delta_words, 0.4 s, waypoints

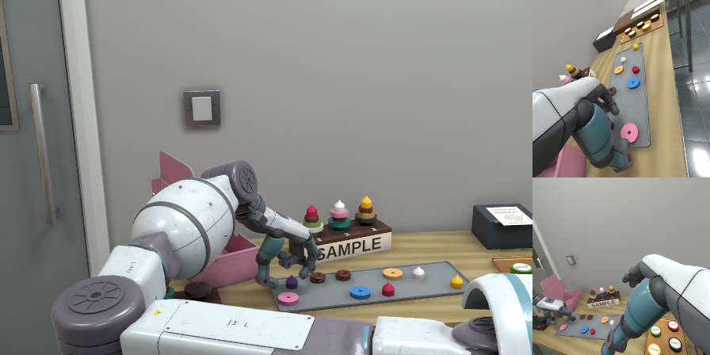R 529 351 1128, -77 63 14, -7 -29 95, 119, tips 21 -14 152, 30 130 154, 6 130 155. L 32 613 1218, 0 100 -1, -83 0 -56, 33, tips 23 -21 138, 23 -96 140, 9 -54 93. Base. Camera 660, -1 31 95, 100 2 0

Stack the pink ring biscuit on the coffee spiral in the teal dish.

R near 1t500500500i500500500 L down 6 tipaway 0 close 1t500499497i500502498m500500500 B500500500
